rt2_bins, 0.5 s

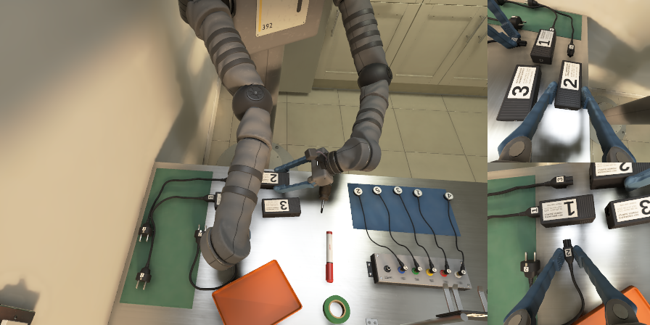R 577 -382 17, -40 16 -90, 38 93 0, 20. L 489 -179 21, -37 -67 -64, -88 48 0, 49. Camera 854 -462 814, -50 22 -84, 41 91 0

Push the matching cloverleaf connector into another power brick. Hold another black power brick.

0 131 128 156 129 128 115 254 129 126 146 130 127 131 175
